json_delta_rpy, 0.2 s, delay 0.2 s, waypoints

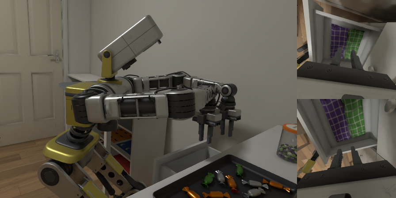R 465 17 797, 6 -5 -100, 76 -64 8, 28. L 579 156 787, 9 -8 -99, 77 -63 12, 28. Base. Camera 343 -814 1142, -15 96 -23, 98 18 7

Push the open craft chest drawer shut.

{"right": {"position": {"x": 0.0, "y": 0.1, "z": 24.2}}, "left": {"position": {"x": -0.1, "y": 0.0, "z": 24.8}, "rotation": {"roll": 0.0, "pitch": -0.1, "yaw": -0.3}}, "base": {"forward": -0.4, "left": -0.2, "turn_left": 0.0}}
